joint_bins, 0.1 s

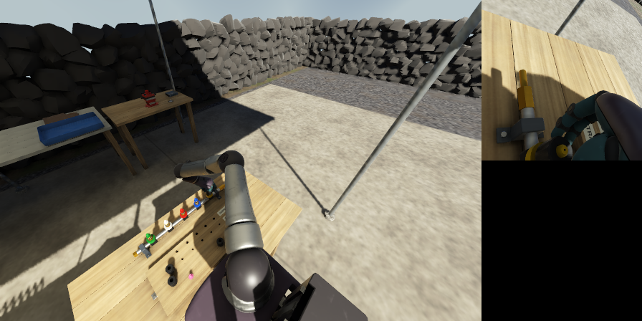R joints 37 82 52 66 96 -91 -29, 569 -212 75, 0 0 -100, -59 -81 0, 25, tips 14 26 124, 23 65 125, 5 66 125, -10 43 56, -22 42 51. Torso joints 846. Base. Camera 0 93 886, 51 -53 -68, -72 -69 0

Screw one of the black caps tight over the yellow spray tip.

125 135 132 106 142 116 150 27 128 128 128 128 128 128 128 128 128 128 128 128 128 128 128 128 128 128 128
